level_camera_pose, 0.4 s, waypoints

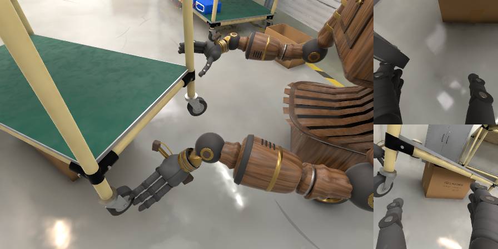R 50 477 842, -81 13 -58, -58 -38 72, 126, tips 0 -75 145, 23 74 147, 0 74 147, -23 74 147. L -76 596 326, -68 73 -4, 31 34 89, 126, tips 0 76 145, 23 -80 144, 0 -74 147, -23 -74 147. Camera 743, 4 72 69, 100 -6 0
R512619460419513442442462572126t500500500i500500500m500500500r500500500 L481649331432573496531534589126t500500500i500500500m500500500r500500500

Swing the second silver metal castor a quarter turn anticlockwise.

L471651335430572496532536587126i500511505
